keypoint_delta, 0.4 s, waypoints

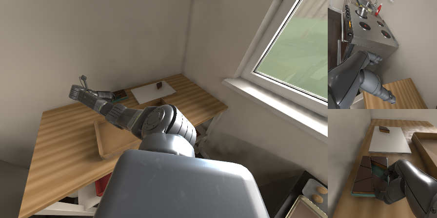R -382 525 621, -13 84 53, 97 0 25, 19, tips 15 23 124, 15 69 125, 7 45 62, -10 42 56, -22 41 51. L -437 256 -54, -34 36 87, 91 -12 41, 96, tips 15 12 123, 21 -106 124, 4 -106 125, -13 -107 122, -28 -104 102. Base. Head -82 45. Camera 557, 2 71 70, 100 -3 0

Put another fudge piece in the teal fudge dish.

R498501500517500503487500495t501513497i502487497m500499501r500500500l501498501 L500500500501500500501500500 B500500500
